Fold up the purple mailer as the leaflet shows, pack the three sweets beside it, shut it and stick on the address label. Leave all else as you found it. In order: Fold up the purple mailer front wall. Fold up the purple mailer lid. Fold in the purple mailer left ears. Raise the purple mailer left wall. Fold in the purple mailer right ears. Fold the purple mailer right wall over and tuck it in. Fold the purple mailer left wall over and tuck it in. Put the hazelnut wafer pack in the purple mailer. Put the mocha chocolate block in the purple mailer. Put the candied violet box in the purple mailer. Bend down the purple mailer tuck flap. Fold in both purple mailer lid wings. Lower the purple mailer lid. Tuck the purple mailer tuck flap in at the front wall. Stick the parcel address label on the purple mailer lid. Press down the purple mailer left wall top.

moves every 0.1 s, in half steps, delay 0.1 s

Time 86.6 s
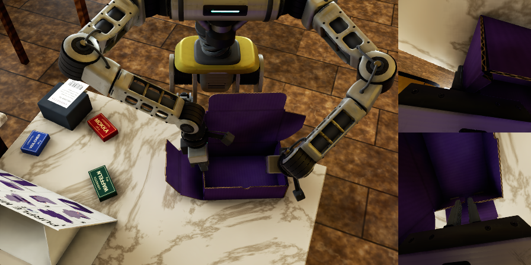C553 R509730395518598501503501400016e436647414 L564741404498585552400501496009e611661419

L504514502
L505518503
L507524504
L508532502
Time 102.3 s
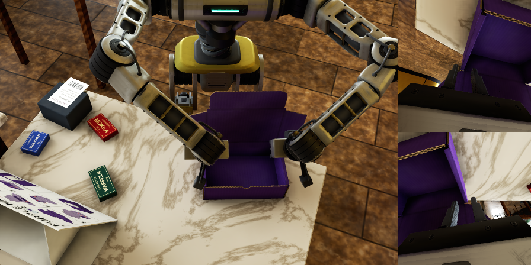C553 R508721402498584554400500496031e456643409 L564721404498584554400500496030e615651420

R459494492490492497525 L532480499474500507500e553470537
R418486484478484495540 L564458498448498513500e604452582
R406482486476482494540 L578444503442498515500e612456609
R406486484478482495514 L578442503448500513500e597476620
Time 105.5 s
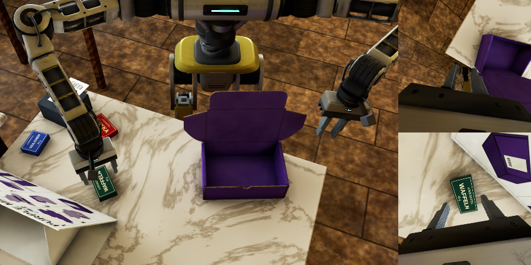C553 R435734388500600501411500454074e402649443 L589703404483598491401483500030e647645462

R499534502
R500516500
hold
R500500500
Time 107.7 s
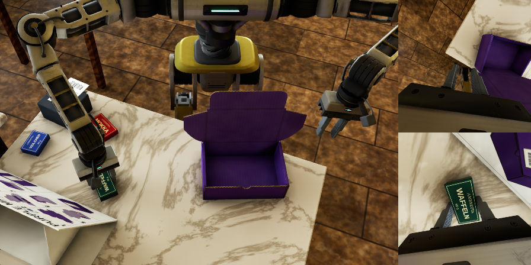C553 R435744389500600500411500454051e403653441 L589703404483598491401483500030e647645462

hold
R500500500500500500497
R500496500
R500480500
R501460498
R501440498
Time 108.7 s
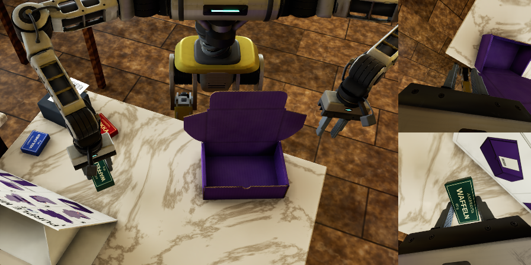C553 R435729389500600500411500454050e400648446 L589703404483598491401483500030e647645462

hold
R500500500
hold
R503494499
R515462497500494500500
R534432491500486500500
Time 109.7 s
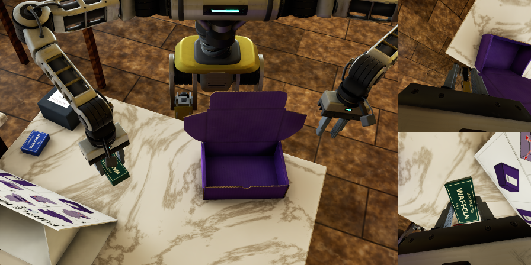C553 R446718386500600500420500441050e405644439 L589703404483598491401483500030e647645462

R605494490500464500500e557490440
R604496496500468500500e559492445
R604496501501470498500e561498449
R604498505501470498500e566496452
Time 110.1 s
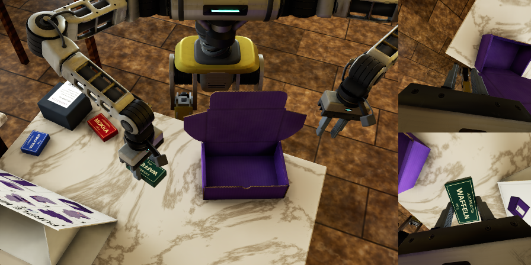C553 R469717383499600500440500420050e418641426 L589703404483598491401483500030e647645462

R606498509498470499500
R603500514498470499500
R602502520500466500500
R601504524500464500500
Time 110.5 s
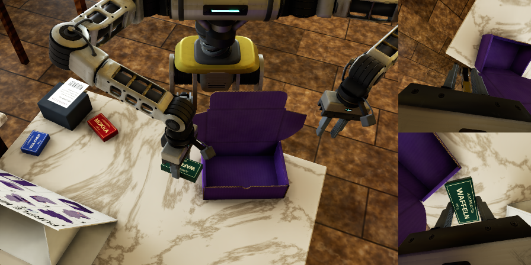C553 R495716385500600500462500407050e433641416 L589703404483598491401483500030e647645462

R599506530500462500500
R596510533501460498500
R580530529501466498500
R559552522498474499500
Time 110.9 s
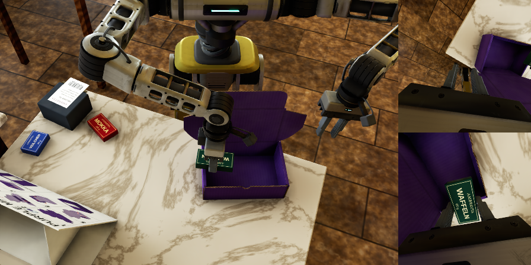C553 R517718392499600500491500400050e450643410 L589703404483598491401483500030e647645462

R532568512498486499500
R510576503e518536496
R498574499
R497564501
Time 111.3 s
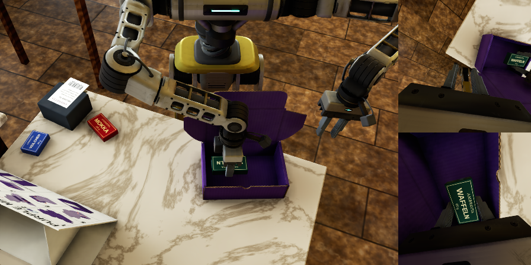C553 R526732395500600500503500400050e460651408 L589703404483598491401483500030e647645462

R500546500
R500530500500500500514
R500514500
hold
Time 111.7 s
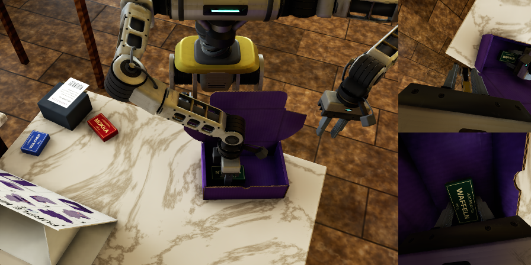C553 R525742395500600500503500400050e461657408 L589703404483598491401483500030e647645462

hold
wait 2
R500462500
R500422500
R498404499
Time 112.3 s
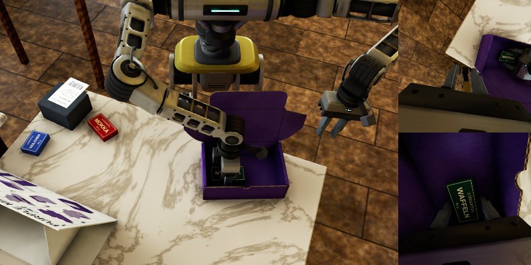C553 R525743395500600500503500400064e461656408 L589703404483598491401483500030e647645462

R491406500502502501505
R456426497503510506500
R417454494505520512505
R395476494508526515500e434470517
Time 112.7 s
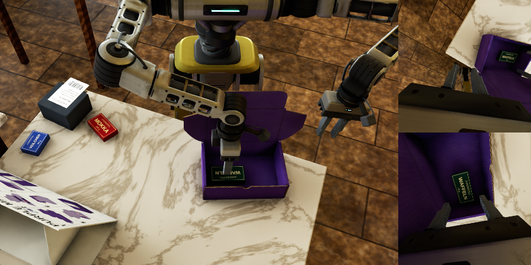C553 R521721395498600501500501400069e455645409 L589703404483598491402483500030e647645462

R386488496509526518503
R385494503507526517500
R388498511506526514500
R389500521506524514500
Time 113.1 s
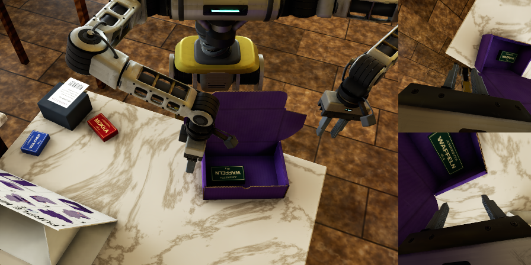C553 R497717394487599507480504402077e440640413 L589703404483598491402483500030e647645462

R391502530506522514500
R393504539507520513500
R395506544507520513500e434494548
R400508551506522514500
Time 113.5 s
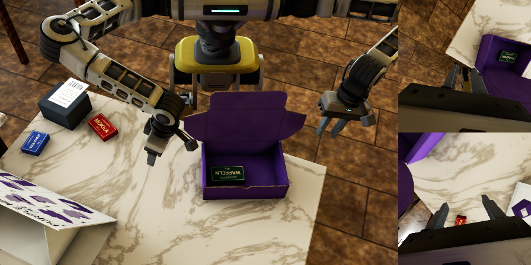C553 R476717399480597513464505407077e423639422 L589703404483598491402483500030e647645462

R404508558506522514500
R409512565506522514500
R414514572506522514500
R422516579506524514500e444534572
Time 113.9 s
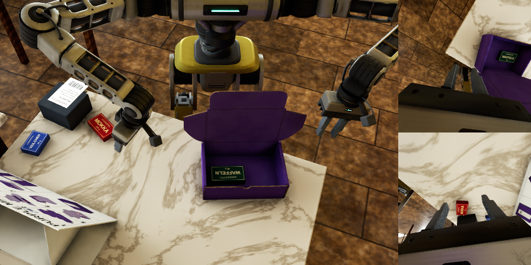C553 R451719413473594523447505415077e409640435 L589703404483598491402483500030e647645462

R428518584508526515500e450534573
R435518583508526515500e461532570
R445516575506522514500e465530570
R462510550504514509500
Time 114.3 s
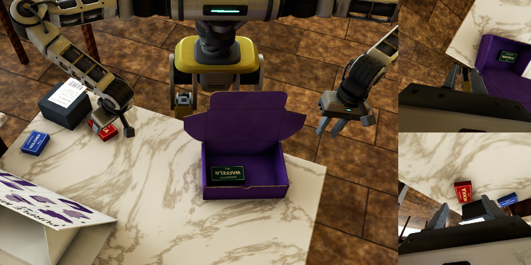C553 R437723429469590531433503426077e398647451 L589703404483598491402483500030e647645462

R483504523502508505500
R494502506
R499500502502500501500
R500500500
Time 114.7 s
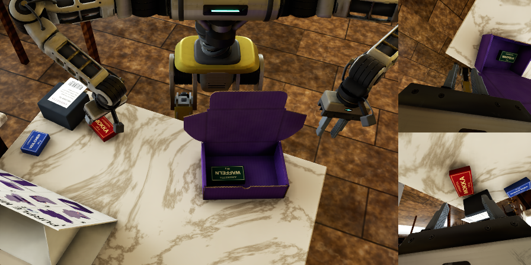C553 R430725438466587536426500433077e395650458 L589703404483598491401483500030e647645462

R501500498
R500506500
R495532504
R492560511e502522496 Le500498500
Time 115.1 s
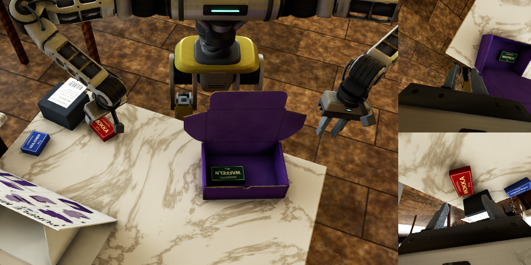C553 R430725438466587537426500432077e395650458 L589703404483598491401483500030e647645462

R489568512e501528498
R490560510e503530499
R494546508e500520500
R494532506e502510496
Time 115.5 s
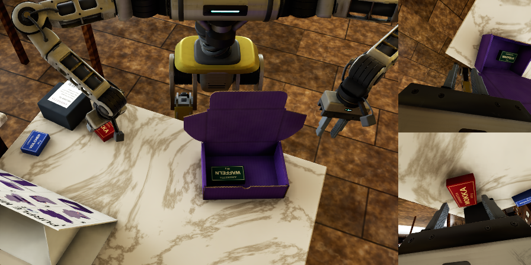C553 R427739440466586537426500433077e395655457 L589703404483598491401483500030e647645462

R496516503
hold
hold
R500500500500500500497
hold
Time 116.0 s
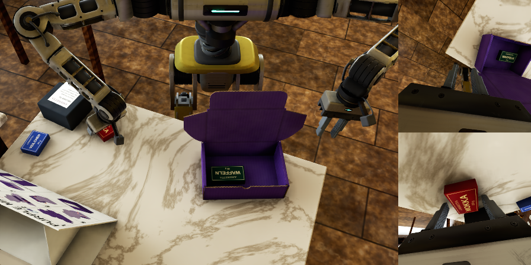C553 R427743441466587537426500432077e396657456 L589703404483598491401483500030e647645462

R500500500500500500497
R501500503500500500497
R502500501500500500497
R500500500500500500497
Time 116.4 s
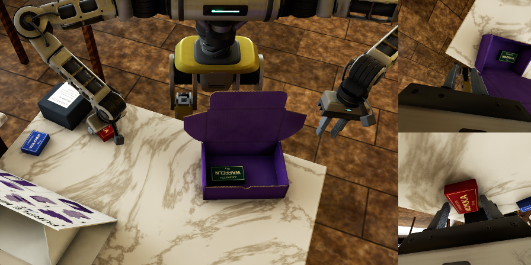C553 R427743441466587537426500432071e396657456 L589703404483598491401483500030e647645462

R498500499500500500497
R500500500500500500497
R500498500500500500497
R500498500500500500497
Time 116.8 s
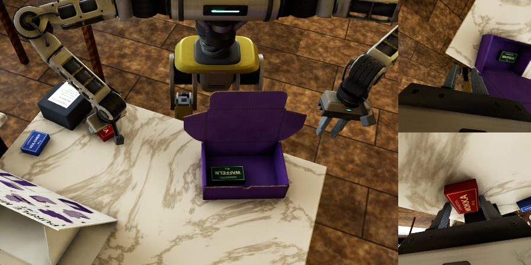C553 R427743441466587537426500432065e396657456 L589703404483598491401483500030e647645462

R500500500500500500497
R500500500500500500497
R500500500500500500497
R500500500500500500497
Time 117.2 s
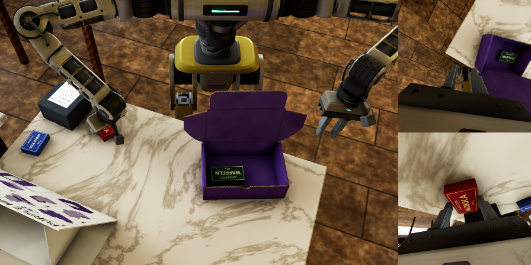C553 R427743441466587537426500432059e396657456 L589703404483598491401483500030e647645462

hold
R500500500500500500497
hold
R500500500500500500497
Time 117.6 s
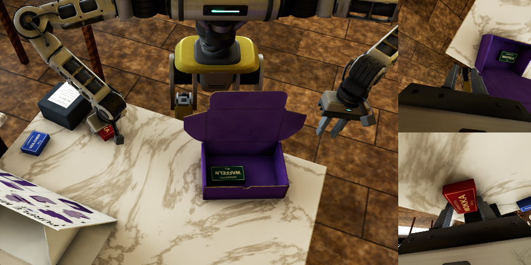C553 R427743441466587537426500432055e396657456 L589703404483598491401483500030e647645462

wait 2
R500498500
R500482500
R500460500
R500440500
R500430500
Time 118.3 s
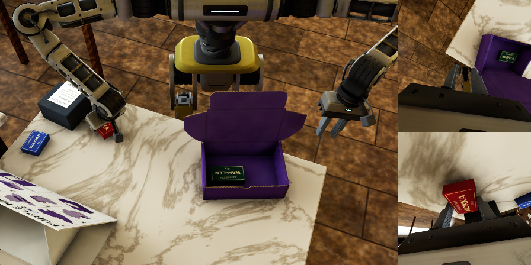C553 R427739441466587537426500432055e395656458 L589703404483598491401483500030e647645462

R500450500
R500476500
hold
hold
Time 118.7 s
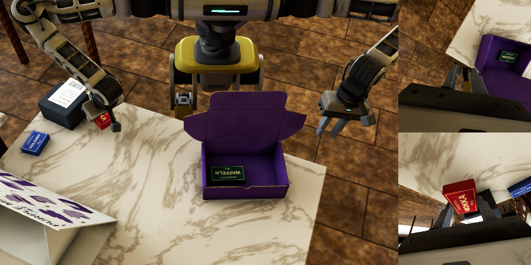C553 R427728441466587537426500432055e393653463 L589703404483598491401483500030e647645462

hold
hold
R500460487500506500500
R501422469500514500500
R509432441500524500500
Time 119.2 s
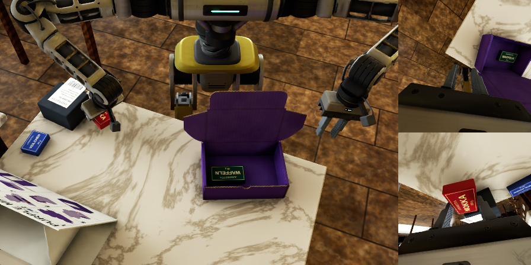C553 R427724440467587537425500434055e393653464 L589703404483598491401483500030e647645462

R521460418500530500500e521480434
R547480416500526500500e533480413
R572488429500520500500e546484404
R588494440500514500500
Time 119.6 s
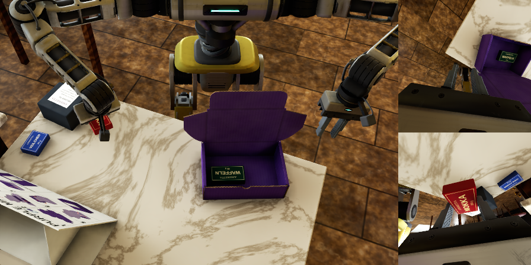C553 R432714425475587543414500449055e397649451 L589703404483598491401483500030e647645462

R593496445500510500500
R593498448500508500500 L500500500
R593498448498508499500
R595496449498510499500
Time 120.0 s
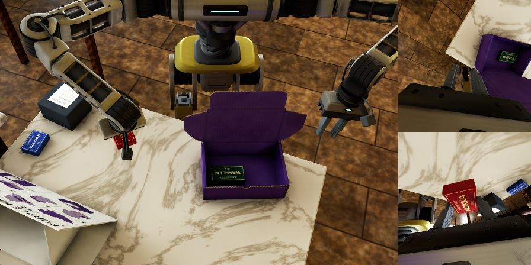C553 R452713412478586546410500457055e410648432 L589703404483598491401483500030e647645462

R596498451500510500500
R597498454500508500500
R598500457498508499500e585500450
R599500459498510499500
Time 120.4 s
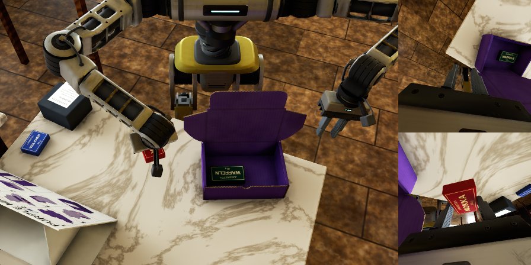C553 R474712401482586547407500464055e428649418 L589703404483598491401483500030e647645462

R600500460498510499500
R599502462500508500500
R600502465500510500500
R603504473498514499500
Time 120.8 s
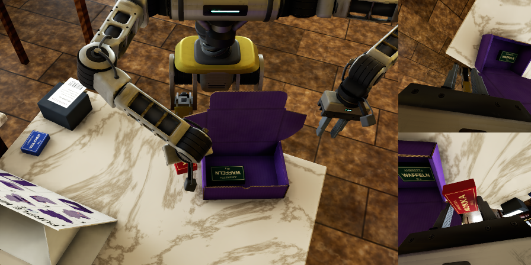C553 R493712394485586548405500470055e448650410 L589703404483598491401483500030e647645462

R602508486498518499500
R595520517500526500500
R581534543500532500500
R550554538498524499500
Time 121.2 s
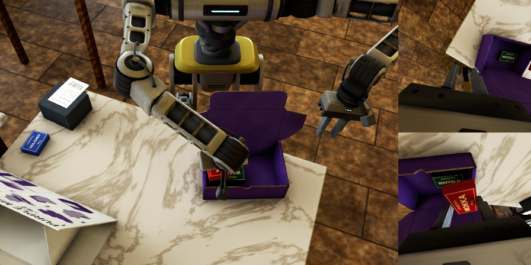C553 R516714390491586550402500482055e467654408 L589703404483598491401483500030e647645462

R520570517498512499500
R506574506500506500500
R500566500
R498548499
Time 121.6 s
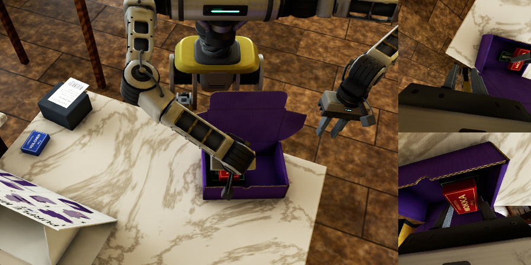C553 R525727396498587550400500497055e469662409 L589703404483598491401483500030e647645462

R498530499500498500513
R500514500
hold
hold
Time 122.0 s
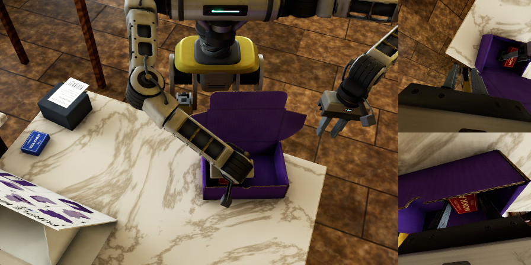C553 R525736396498586550400500496068e471666410 L589703404483598491401483500030e647645462

hold
hold
R500460500
R496422500498502499500
R475416505494502499500
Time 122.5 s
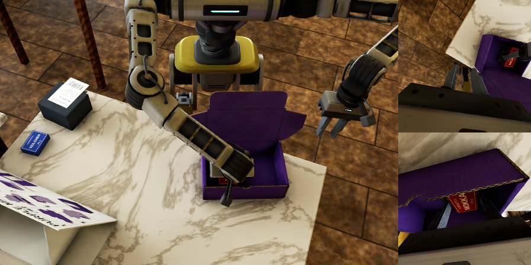C553 R525736396498586550400500496068e470665409 L589703404483598491401483500030e647645462

R449430511490502502505
R422456515485504503500
R403480521480506503503e385456520 Le500498500
R395492523478506502500
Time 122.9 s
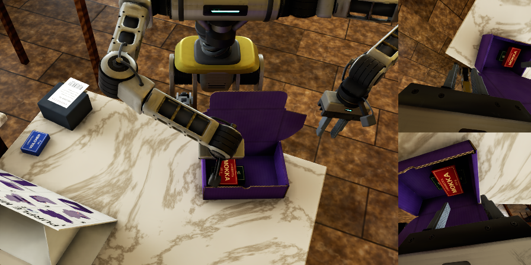C553 R515718398498590543400499499073e454653409 L589703404483598491402483500030e647645462

R395494523478506502500
R396494522478506502500
R396496522480504503500
R395498523483504502500
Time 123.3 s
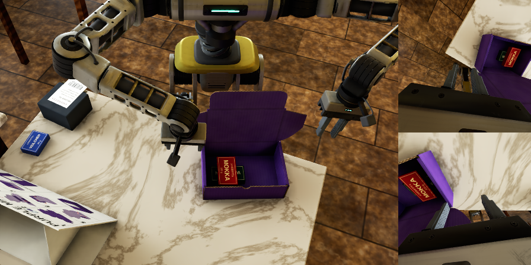C553 R494717402499596528400498504076e428647418 L589703404483598491402483500030e647645462

R395500523485504503503
R395500523485504503500
R395500523485504503500
R395502523486504501500e430504606
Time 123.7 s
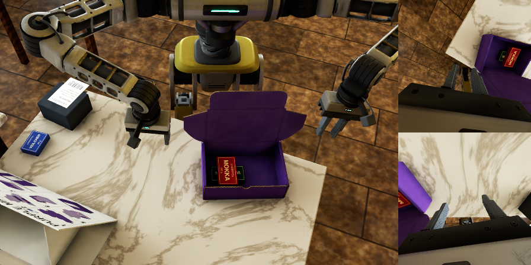C553 R468716408498599513400497508079e408646435 L589703404483598491402483500030e647645462

R395504523486504501500
R395504523485504503500
R394506525486504504500
R395506523485504503500
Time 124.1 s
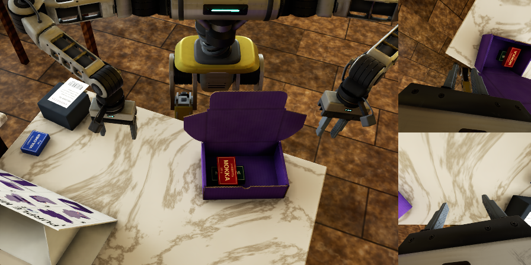C553 R448717412498600503401498511079e394649460 L589703404483598491402483500030e647645462

R395508523485504503500
R393510522485504503500e501530618
R394510521483506502500
R396512522480506503500
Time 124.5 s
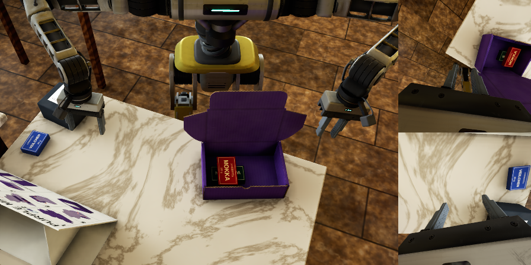C553 R421719418496599490401497514079e391655487 L589703404483598491402483500030e647645462

R395514523478506502500
R396516522478506504500e528522583
R397516520478506504500e529524570
R401514520478506502500e526522553
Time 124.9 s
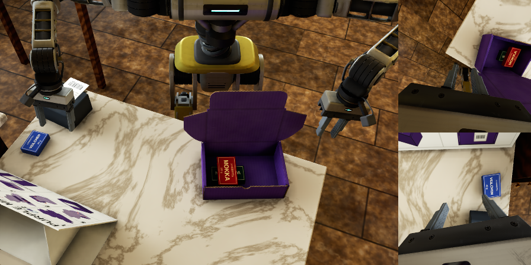C553 R398722423493596474402499519079e396660508 L589703404483598491402483500030e647645462

R411512518480504503500
R442510510487502502500
R475504505495502502500
R493500501
